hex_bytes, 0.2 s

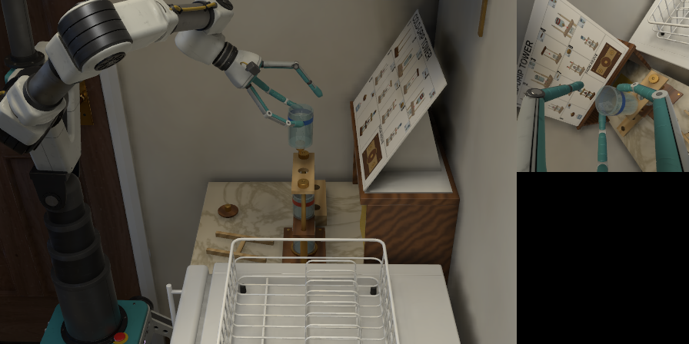R 72 730 1362, 78 63 -1, -62 78 1, 70, tips 0 -50 200, 33 19 200, -32 17 200. Base. Camera 1134, -2 55 84, 100 4 0

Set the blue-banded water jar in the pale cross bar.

8A482484380283B81FAF0800800800800800800800800800800800800
